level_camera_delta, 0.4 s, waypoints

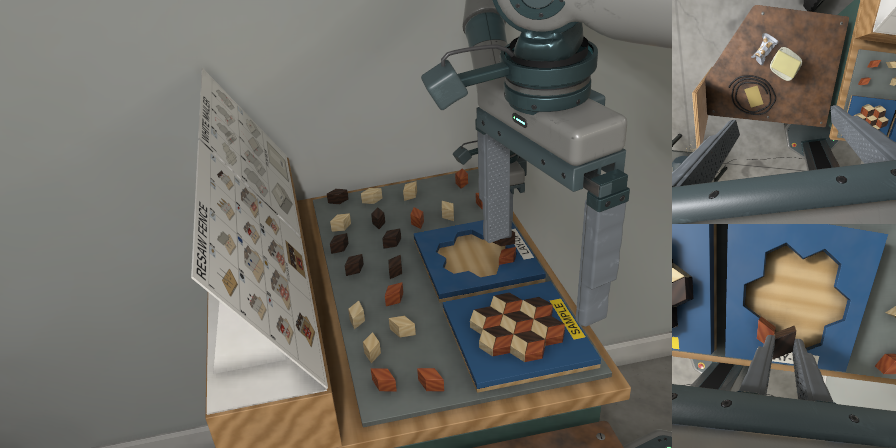R 236 860 1201, 1 100 0, -14 1 99, 26. L 133 406 504, 0 100 0, -39 0 92, 128. Base. Camera 955, -7 56 83, 99 13 0

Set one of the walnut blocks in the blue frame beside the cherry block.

R501525498500500500488 L500500500500500500500 B500500500
